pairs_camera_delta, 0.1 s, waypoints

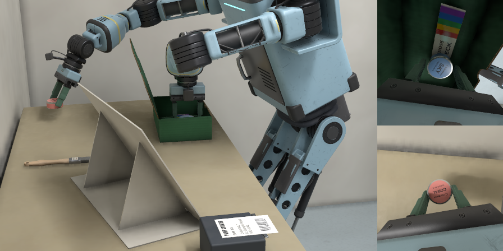R -460 -85 2078, -42 90 5, -50 -28 82, 55. L -4 -19 1972, 1 95 32, 99 -5 11, 68. Base. Camera 671, -1 -94 -33

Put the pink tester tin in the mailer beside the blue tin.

R: position x=+0 y=-1 z=+0 rotation rx=+0.0 ry=+0.0 rz=+0.1 grip=-4 | L: position x=-1 y=-35 z=-12 rotation rx=+0.6 ry=+0.0 rz=-0.2 | base forward=+0 left=+0 turn_left=+0.0
